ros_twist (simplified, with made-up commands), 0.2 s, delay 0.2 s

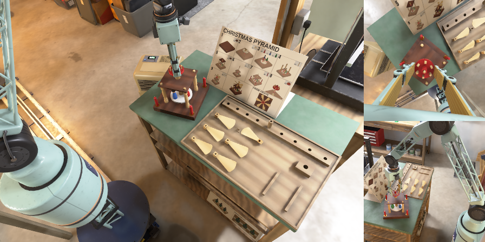R 702 -105 229, 0 0 -100, -65 -76 0, 68. Base. Camera 194 -720 903, 36 47 -81, 66 -74 -13

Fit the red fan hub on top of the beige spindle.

twist: {linear: {x: 0.000, y: 0.000, z: 0.005}, angular: {x: 0.00, y: 0.00, z: 0.00}}
gripper: {position: 0.057}
cmd_vel: {linear: {x: 0.000, y: 0.000}, angular: {z: 0.00}}
